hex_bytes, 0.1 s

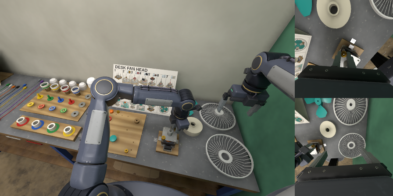R 370 429 347, 0 100 0, 98 0 -20, 110. L 153 601 364, 0 100 0, 20 0 -98, 18. Base. Camera 712, 0 71 70, 100 0 0

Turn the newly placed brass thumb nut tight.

8008008008008008000008008008007FE801A70FED800800800
